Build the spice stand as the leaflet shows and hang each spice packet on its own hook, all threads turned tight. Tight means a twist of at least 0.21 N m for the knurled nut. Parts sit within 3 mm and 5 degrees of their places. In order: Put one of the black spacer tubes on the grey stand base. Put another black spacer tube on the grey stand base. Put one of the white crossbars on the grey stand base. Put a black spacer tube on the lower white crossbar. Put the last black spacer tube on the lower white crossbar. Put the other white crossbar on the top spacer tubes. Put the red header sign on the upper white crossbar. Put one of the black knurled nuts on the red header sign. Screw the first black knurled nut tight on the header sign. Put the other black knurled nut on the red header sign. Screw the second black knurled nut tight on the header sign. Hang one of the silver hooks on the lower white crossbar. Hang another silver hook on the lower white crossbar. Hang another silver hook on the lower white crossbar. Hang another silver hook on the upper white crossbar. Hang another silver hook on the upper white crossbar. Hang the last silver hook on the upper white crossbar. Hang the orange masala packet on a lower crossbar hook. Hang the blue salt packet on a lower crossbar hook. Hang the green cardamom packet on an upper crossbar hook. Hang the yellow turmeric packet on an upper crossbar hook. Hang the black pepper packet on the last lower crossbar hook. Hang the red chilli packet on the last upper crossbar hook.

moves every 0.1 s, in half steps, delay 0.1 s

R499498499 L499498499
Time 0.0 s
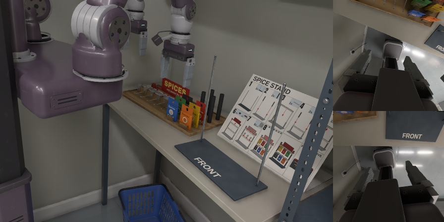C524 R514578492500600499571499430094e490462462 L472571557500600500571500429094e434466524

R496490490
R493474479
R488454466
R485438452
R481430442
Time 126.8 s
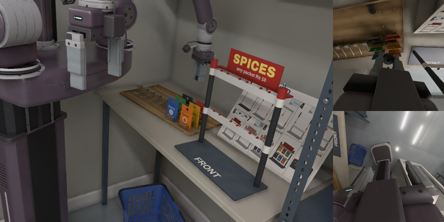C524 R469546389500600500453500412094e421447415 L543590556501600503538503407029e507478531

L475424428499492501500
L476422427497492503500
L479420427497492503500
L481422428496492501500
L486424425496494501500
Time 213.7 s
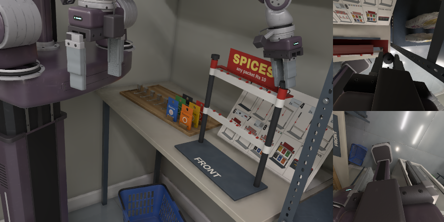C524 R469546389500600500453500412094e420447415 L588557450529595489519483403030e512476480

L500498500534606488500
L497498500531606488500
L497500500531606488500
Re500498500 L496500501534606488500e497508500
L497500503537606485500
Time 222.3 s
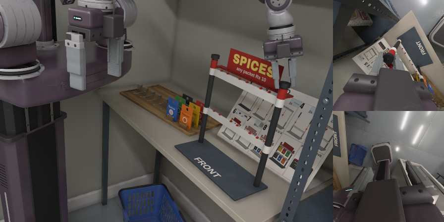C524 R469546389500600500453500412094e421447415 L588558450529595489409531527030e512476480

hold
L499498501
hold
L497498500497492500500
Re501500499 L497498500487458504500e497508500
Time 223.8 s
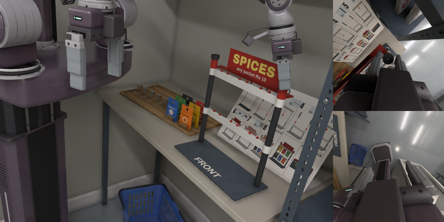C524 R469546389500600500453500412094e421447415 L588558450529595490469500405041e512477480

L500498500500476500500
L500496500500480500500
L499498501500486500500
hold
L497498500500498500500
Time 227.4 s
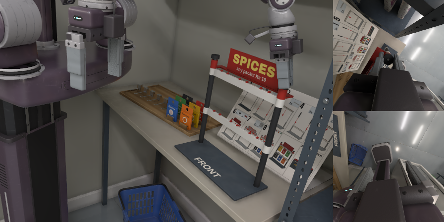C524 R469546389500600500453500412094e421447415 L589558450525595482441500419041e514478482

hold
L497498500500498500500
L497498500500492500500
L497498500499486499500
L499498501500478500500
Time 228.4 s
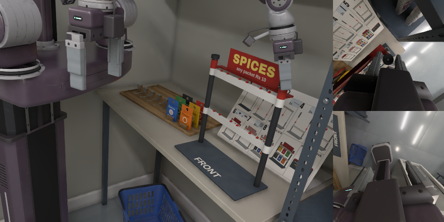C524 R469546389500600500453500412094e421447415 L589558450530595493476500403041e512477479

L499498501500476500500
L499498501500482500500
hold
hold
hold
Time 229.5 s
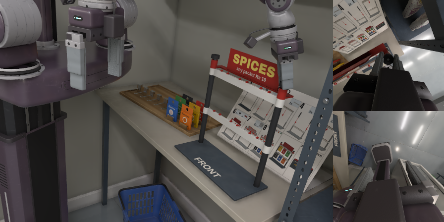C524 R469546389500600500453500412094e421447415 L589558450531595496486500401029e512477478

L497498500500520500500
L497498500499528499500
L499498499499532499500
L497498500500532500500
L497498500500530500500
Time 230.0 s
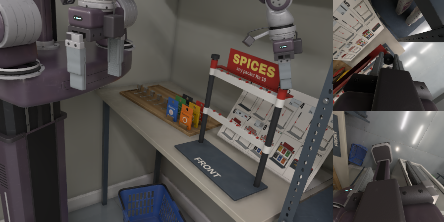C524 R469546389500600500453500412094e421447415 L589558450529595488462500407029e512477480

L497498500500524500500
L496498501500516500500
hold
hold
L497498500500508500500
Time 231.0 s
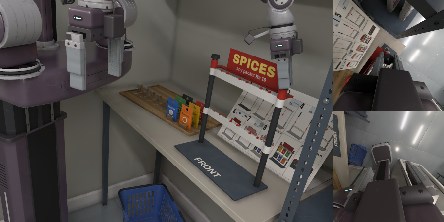C524 R469546389500600500453500412094e421447415 L588558450526595483447500415029e513477481

hold
L497498500500500500500
hold
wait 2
L499476501
L499456501
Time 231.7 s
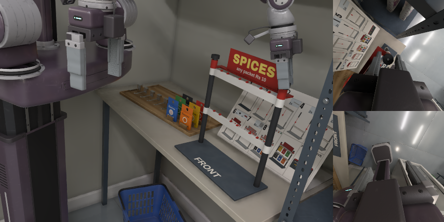C524 R469546389500600500453500412094e421447415 L588556450526595484446500416041e513477482

L497456500
L493470499500500500481
L490480496
L486484495499502499500
L482486499
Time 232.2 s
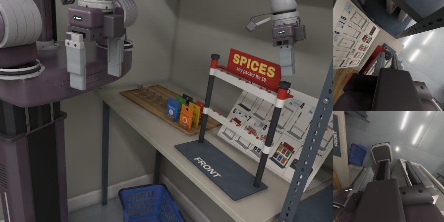C524 R469546389500600500453500412094e421447415 L587548449527595483446500416022e510473482

L477488503
L476490507
L475496512501500501500
L478502514
L482506513
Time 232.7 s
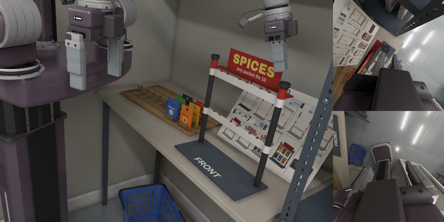C524 R469546389500600500453500412094e421447415 L581547451527595483446500416022e505469484

L485514513
L487516513
L492510509501498501500
L496502504
L497498503500500500500
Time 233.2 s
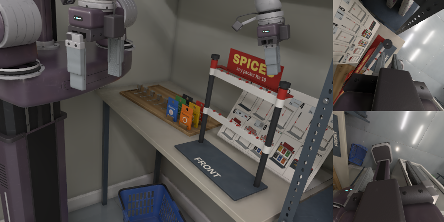C524 R469546389500600500453500412094e421447415 L579550453526595484447500416022e504469485

hold
hold
B499500500
B491497500
L497498500 B477493499
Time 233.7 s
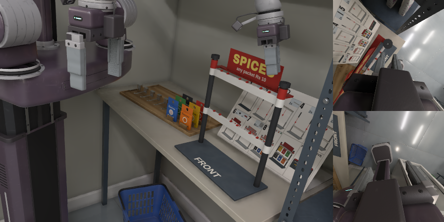C524 R469546389500600500453500412094e419447416 L579551454526595484446500416022e503469485

B462489499
B453486499
B452485499
B457487499
B468491499
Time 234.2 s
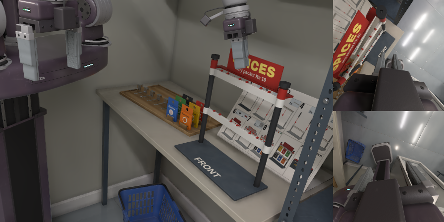C524 R442546394501600500452500412094e395447421 L552549458527595483446501416022e479469490

B485496499
hold
hold
hold
hold
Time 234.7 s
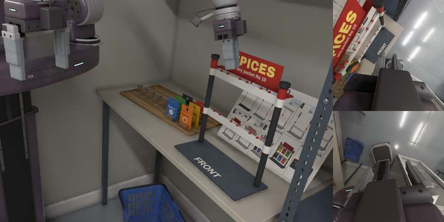C524 R442547394499600500452500412094e392447421 L552551458526595484446500416022e476469490

hold
hold
hold
hold
hold
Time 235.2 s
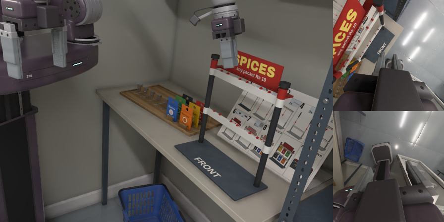C524 R440546395500600500452500412094e392447421 L550550458526595483446500416022e476469490

L492510523501494499500
L482524547500488497500
L473538571501482496500
L469548587501478496500
L467552594501476496500
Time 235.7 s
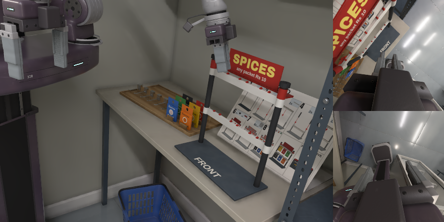C524 R440546395500600500452500412094e392447421 L546558472530594487457502410022e472468495

L469554595503474497500
L467554594503474497500
L465552594503474497500
L465552594503474497500
L465554597503474497500
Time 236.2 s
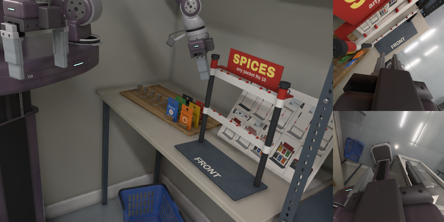C524 R440546395500600500452500412094e392447421 L538573497535594496479504402022e470470503

L463554595503472494500
L463554595503472494500
L465550594503474494500
L465548594503474494500
L462548597503474494500e509530542
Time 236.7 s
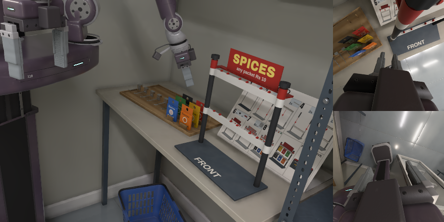C524 R440546395500600500452500412094e392447421 L529588522539592506504505400022e471476512

Re504498499 L459548602504472493500e519528552
L458550604506470494500
L458552601506470494500
L458550595507472493500
L457550593506472494500
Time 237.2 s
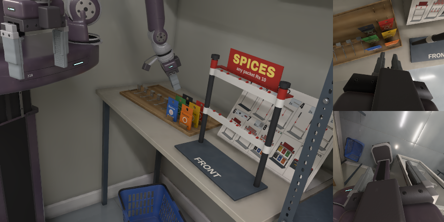C524 R440546395500600500452500412094e392446421 L518602548541589519530507405022e475485527

L459552594503472494500
L460554592501474493500
L463556592501474493500
L465560591500474492500
L470562588500474492500
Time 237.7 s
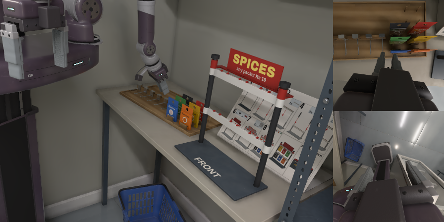C524 R440546395500600500452500412094e392446421 L508618573541586529552504415022e473501545

L476564585501474490500
L484554568501480490500
L488540550501486493500
L493520527501492496500
L497504509501496499500
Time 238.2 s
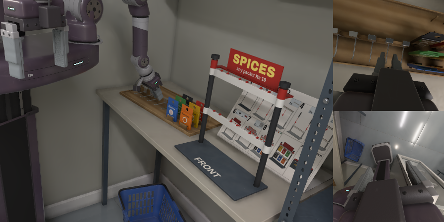C524 R440546395500600500452500412094e392446421 L504631589542584535565500424022e470515555

L500498500
hold
hold
hold
hold
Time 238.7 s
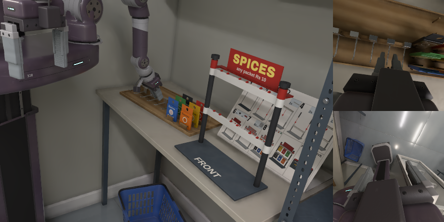C524 R440546395500600500452500412094e392446421 L504631589542584536565500424022e470515555

L501498499
hold
hold
hold
L504510501
L510522507
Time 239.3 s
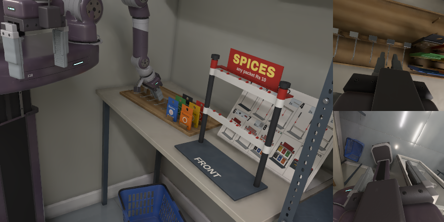C524 R440546395500600500452500412094e392446421 L505632589542583536565500424022e470516555

L513532510
L517536511
L516532510
L511524508
L504510504
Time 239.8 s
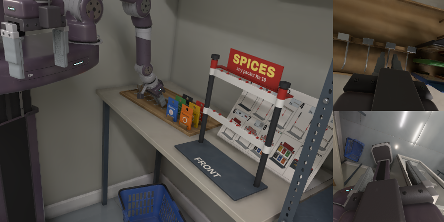C524 R440546395500600500452500412094e392446421 L509640593542584536565500424022e473526557

hold
hold
L499498499501500501478
hold
L500498500500500500500
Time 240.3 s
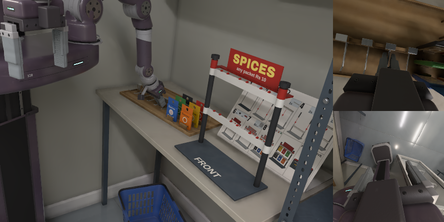C524 R440546395500600500452500412094e392446421 L509641593541584536565501424003e473526557

hold
hold
hold
L499474499
L499450499
L499438496
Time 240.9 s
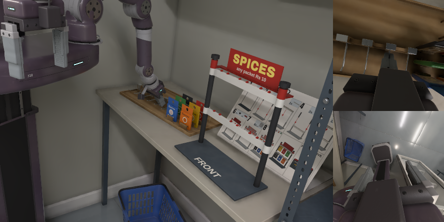C524 R440546395500600500452500412094e392446421 L509637593541584536565501424003e473521556

L500434489
L504430467500502503500
L508430443
L512436422500502503500
L513444409500504503500
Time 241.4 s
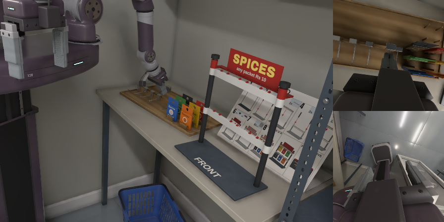C524 R440546395500600500452500412094e392446421 L510620584540584536565502424003e474503547

L517454402500504503500
L523464399499504504500
L525474396499506504500
L530480395499506501500
L531484393499506501500
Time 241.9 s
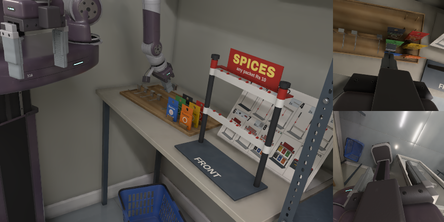C524 R440546395500600500452500412094e392446421 L516610558539585535562504422003e480493528

L530488392499506501500
L530488392499506501500
L528488394499506501500
L530488395497506500500
L534488393497506500500
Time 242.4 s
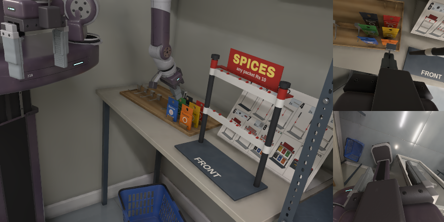C524 R440546395500600500452500412094e392446421 L524606529540586533558504419003e486489507

L540490396497508500500
L548490399499508499500
L560488407497508497500
L565488416497508497500
L557492436497506497500
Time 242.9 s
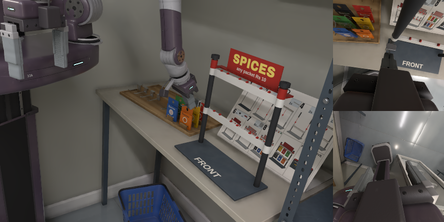C524 R440546395500600500452500412094e392446421 L538604503542586529553502415003e492489490

L545494457499504496500
L525494480
L507496493
hold
hold
